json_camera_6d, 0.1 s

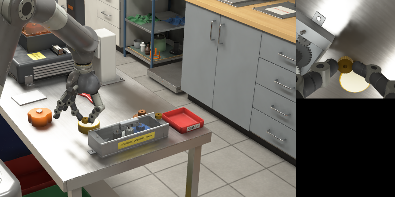R -219 62 1720, -2 89 45, -92 -20 34, 21, tips 0 -24 176, 30 97 176, 0 20 177, -30 103 173. Camera 919, 2 -90 -44
{"arm": {"position": [-0.219, 0.062, 1.720], "rotation": [-0.397, 0.405, -0.824, -0.918, -0.199, 0.344], "gripper": 0.021, "thumb": [0.000, -0.024, 0.176], "index": [0.030, 0.097, 0.176], "middle": [0.000, 0.020, 0.177], "ring": [-0.030, 0.103, 0.173]}}

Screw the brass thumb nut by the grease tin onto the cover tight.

{"arm": {"position": [-0.202, 0.069, 1.693], "rotation": [-0.060, 0.439, -0.896, -0.998, -0.051, 0.042], "gripper": 0.006, "thumb": [0.000, -0.017, 0.173], "index": [0.030, 0.096, 0.176], "middle": [0.000, 0.009, 0.174], "ring": [-0.030, 0.099, 0.174]}}
